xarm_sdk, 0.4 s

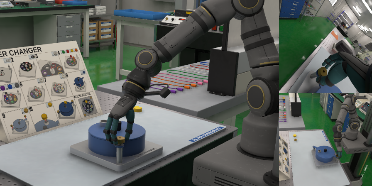R 334 297 104, 1 -1 -100, 11 99 0, 34, tips 13 16 105, 20 63 106, 6 62 106. Base. Camera -423 1173 537, 60 -76 -26, -77 -63 4
arm.set_servo_cartesian([333.7, 297.2, 103.6, -179.7, 0.4, 173.8])
arm.set_gripper_position(354)
arm.move_thumb(12.7, 16.2, 104.6)
arm.move_index(19.8, 62.6, 105.6)
arm.move_middle(5.6, 62.1, 105.8)
base.move(0.0, 0.0, 0.0)

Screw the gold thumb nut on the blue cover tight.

arm.set_servo_cartesian([335.2, 296.3, 104.4, -179.7, 0.1, 233.5])
arm.set_gripper_position(356)
arm.move_thumb(13.0, 15.7, 104.6)
arm.move_index(19.8, 62.8, 105.6)
arm.move_middle(5.6, 62.0, 105.8)
base.move(0.0, -0.1, 0.0)
